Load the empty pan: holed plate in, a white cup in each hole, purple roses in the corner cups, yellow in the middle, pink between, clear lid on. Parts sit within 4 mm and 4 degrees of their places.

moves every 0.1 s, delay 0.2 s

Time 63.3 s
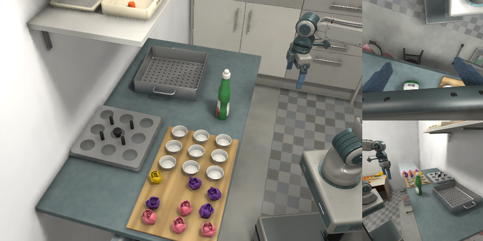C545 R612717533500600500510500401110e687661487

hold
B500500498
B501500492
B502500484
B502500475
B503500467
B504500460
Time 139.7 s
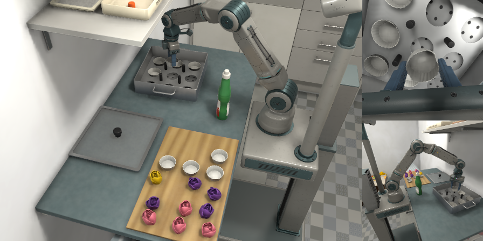C545 R490756613500600500530500404054e552663560

R501537500
R500536501
R501531500
R500524500
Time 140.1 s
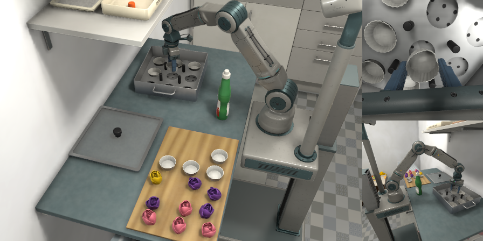C545 R490766613500600500529500404054e549666562

R500514500
R500506500500500500517
R500501500
hold
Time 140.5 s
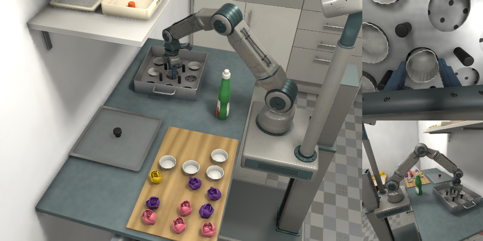C545 R490776614500600500529500404054e546669564

hold
R500497499
R500484499
R500469497
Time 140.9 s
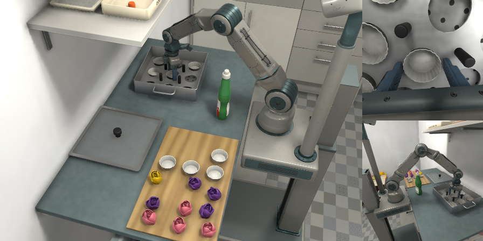C545 R490776614500600500529500404071e545669564

R501462486
R500463473
R500476459
R499489450500500500507
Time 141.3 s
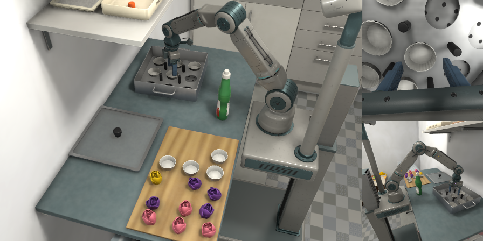C545 R490766611500600500529500404071e550665561

R499498446e509487471
R500500446
R500500446
R500500447
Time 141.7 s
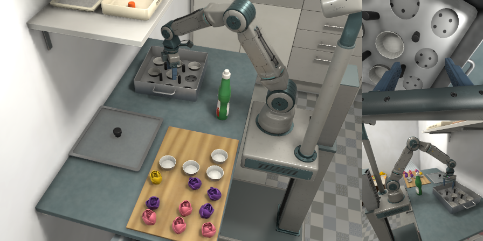C545 R490759591499600500529500404078e555657549

R499501447
R499501446
R499500446
R500501446
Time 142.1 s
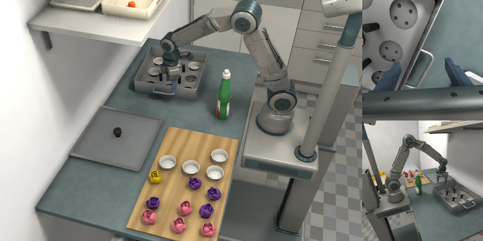C545 R490759568500600500529500404078e560653539

R499502446
R499502446
R499503446
R500503446
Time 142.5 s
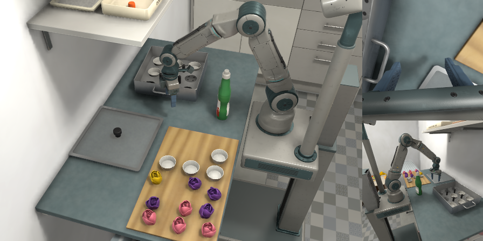C545 R490760545500600500529500404078e563652532

R500504447
R499504447
R499504446
R499503446e497505478
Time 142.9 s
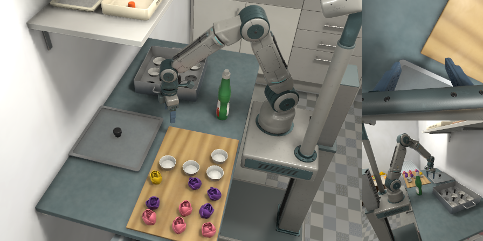C545 R490761522500600501529501404078e563652524

R499503446
R500504446
R499503447
R500503448
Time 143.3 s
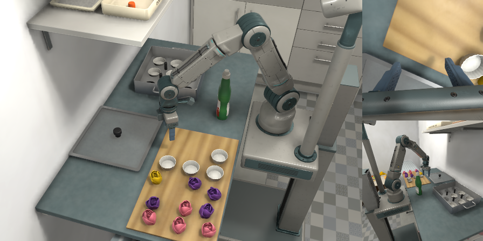C545 R490763499500600501529501404078e561654515

R500503453
R500503461
R500502478
R500500493
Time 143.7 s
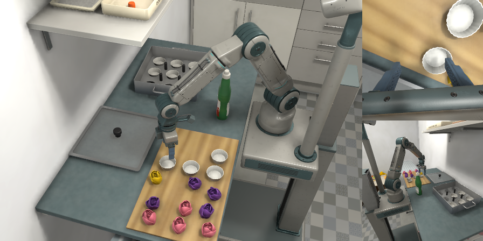C545 R490764477500600501529501404078e559658506

hold
hold
R500500500
hold
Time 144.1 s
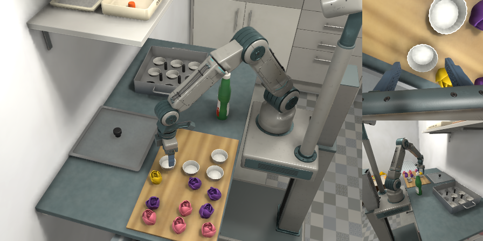C545 R490765472500600501529500404078e558659504

R499506500
R497517500
R497523499
R498521499
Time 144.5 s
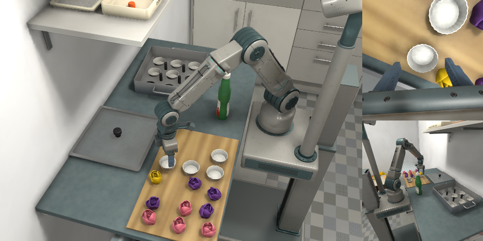C545 R490766471500600500529500404078e557659504

R500515500
R500509501
R500505500
R500502500
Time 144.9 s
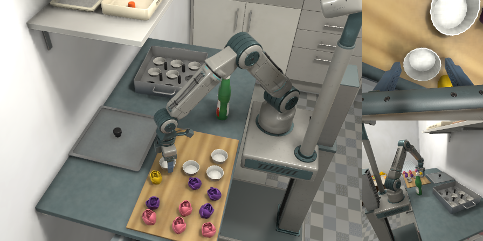C545 R489774471500600500529500404078e554663502

hold
R500500500500500500496
hold
hold
R500499501500500500496
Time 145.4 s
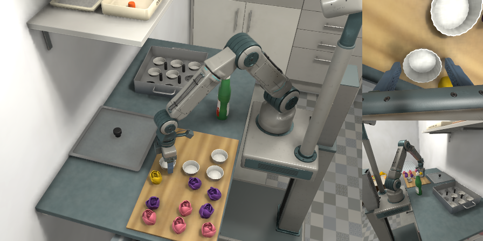C545 R489775471500600500529500404078e553663501

hold
R500500500500500500496
hold
R500500500500500500496
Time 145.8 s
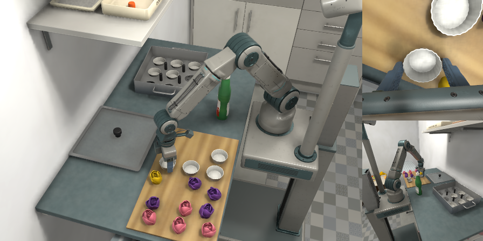C545 R489775471500600500529500404070e553663501

hold
R501500501499500500496
R501500500
R500500500500500500496
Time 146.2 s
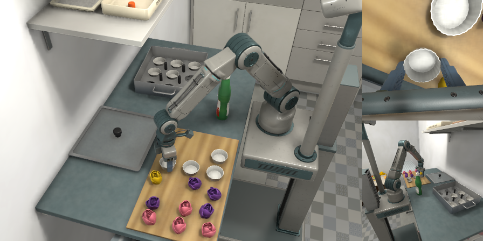C545 R489775471500600500529500404062e553663501

hold
hold
hold
hold
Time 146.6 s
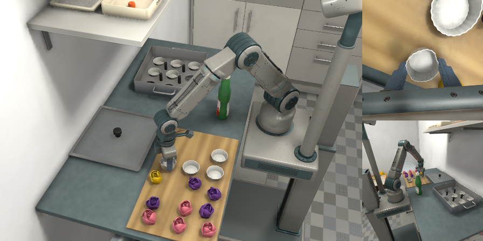C545 R489775471500600500529500404054e553663502

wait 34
R500497500
R501484501
R501470504
R503462517
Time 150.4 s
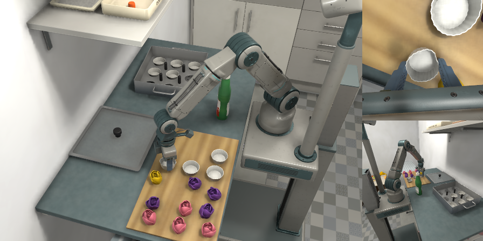C545 R489774471500600500529500404054e553663502

R506462531
R508471544
R509483552
R510493556
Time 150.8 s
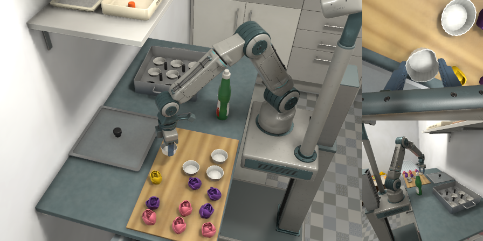C545 R491759480500600500529500404054e560656508

R510498556
R511499556
R511500556
R510500557
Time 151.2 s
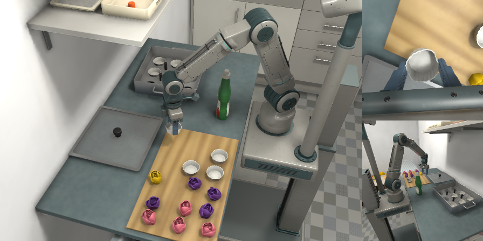C545 R495756504500600500529500404054e567650519

R510500557
R511500556e507496512
R511500556
R510500556
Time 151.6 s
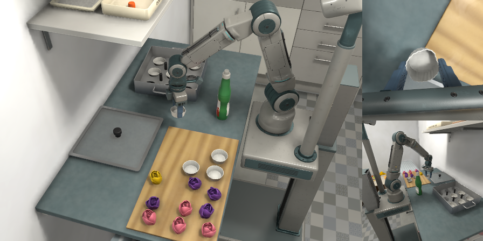C545 R499756528500600499529500404054e572648527

R510500557
R510500557
R510500556
R510500556
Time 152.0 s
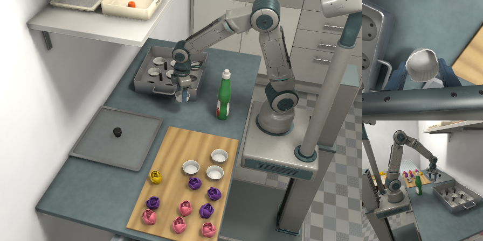C545 R503756552500600499530499404054e574647532

R511500556
R511499556501500500500
R511500556
R510500556
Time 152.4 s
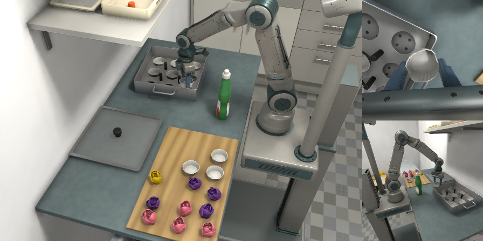C545 R507756576500600499529499404054e572648539

R510500556
R509500550
R508500541
R504500524
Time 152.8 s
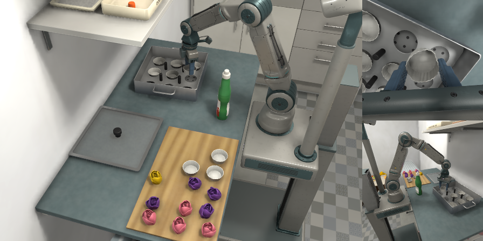C545 R512756600500600500529500404054e568650548

hold
hold
hold
hold
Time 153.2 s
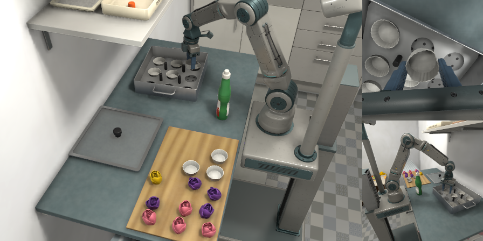C545 R513756608500600500530500404054e565653553

hold
R500513500
R500527501
R500536501e482512507
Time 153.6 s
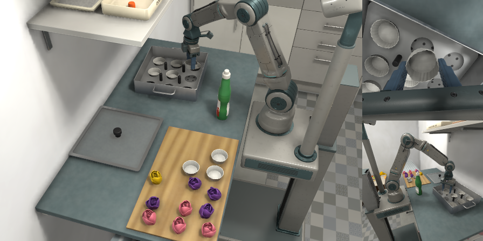C545 R513756608500600500529500404054e565653553

R500536501
R500530500
R500523500
R500514500
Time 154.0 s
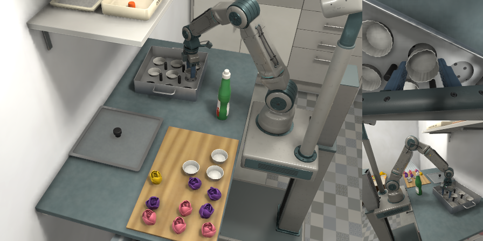C545 R513771609500600500530500404054e559657555

R500506500500500500517
R500502500
hold
hold
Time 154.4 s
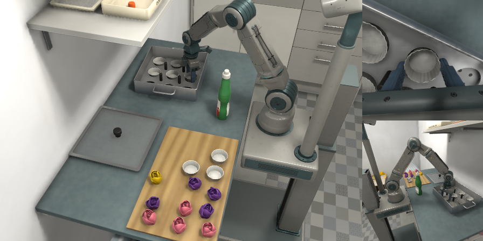C545 R513776609500600500529500404071e556659558

R500497500
R500484499
R499469497
R496461486
